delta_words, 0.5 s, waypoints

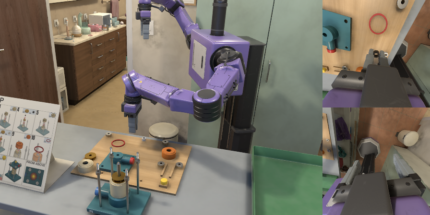R -79 277 1538, 0 100 0, -18 0 98, 94. L -103 586 1084, 0 100 0, 19 0 98, 18. Base. Camera 676, 1 41 91, 100 -3 0

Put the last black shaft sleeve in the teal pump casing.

R right 0 L left 7 up 101 near 172 tipaway 0 close 6
